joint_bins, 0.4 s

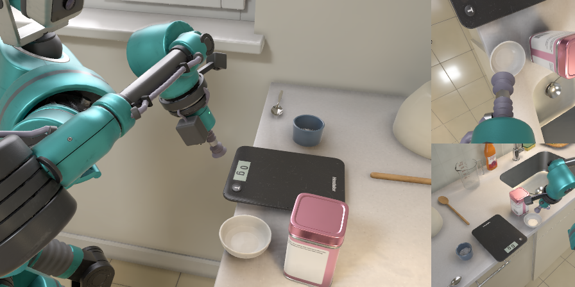R joints 80 123 -24 139 -73 82 -12, 249 -323 1058, 38 -20 -90, 59 -70 40, 40. Torso joints 385. Camera -34 -770 1458, 43 69 -59, 85 -53 0

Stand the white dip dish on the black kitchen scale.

128 137 71 131 88 103 175 255 128
